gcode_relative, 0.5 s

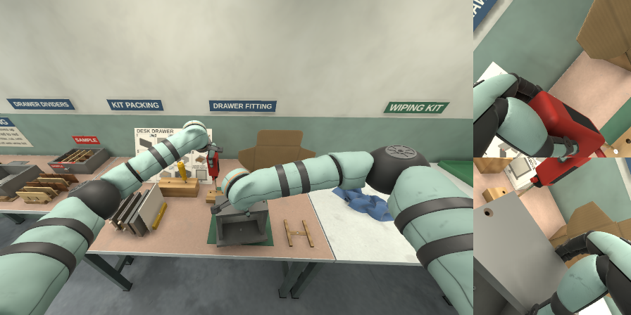R 466 -12 193, 2 -21 -98, 99 13 -1, 74, tips 9 -4 105, 18 83 106, 4 84 105. L 658 121 222, 0 -3 -100, -99 10 0, 35, tips 13 -11 105, 17 -59 105, 4 -59 105. Base. Camera 124 4 632, 81 3 -59, 3 -100 0

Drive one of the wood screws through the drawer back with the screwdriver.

T1 G91 G1 X0.0 Y0.0 Z0.0 A0.0 B0.0 C0.0 S59.0
T2 G91 G1 X-0.2 Y0.1 Z-6.4 A0.0 B0.0 C0.0 S20.3
